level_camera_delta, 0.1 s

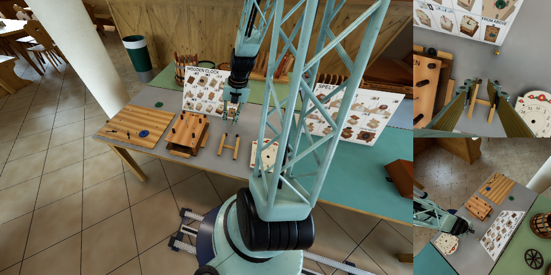R 136 569 598, -2 100 1, 98 2 -19, 33. Base. Head -30 50. Camera 671, 0 77 64, 100 0 0

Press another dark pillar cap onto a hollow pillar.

R537518484499498498500 B500500500
